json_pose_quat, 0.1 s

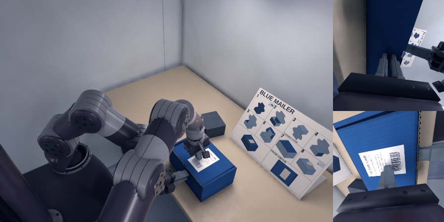R 519 83 126, 18 0 -98, -98 2 -18, 0. L 430 62 81, 95 0 -31, 31 -1 95, 12. Base. Camera 77 -409 951, 38 65 -66, 85 -53 -3
{"right": {"position": [0.519, 0.083, 0.126], "rotation": [0.063, -0.696, 0.712, -0.061], "gripper": 0.000}, "left": {"position": [0.430, 0.062, 0.081], "rotation": [0.413, 0.576, 0.570, 0.416], "gripper": 0.012}, "base": [0.000, 0.000, 0.000]}

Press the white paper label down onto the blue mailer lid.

{"right": {"position": [0.506, 0.082, 0.120], "rotation": [0.056, -0.696, 0.714, -0.056]}, "left": {"position": [0.432, 0.062, 0.081], "rotation": [0.413, 0.576, 0.570, 0.415]}}
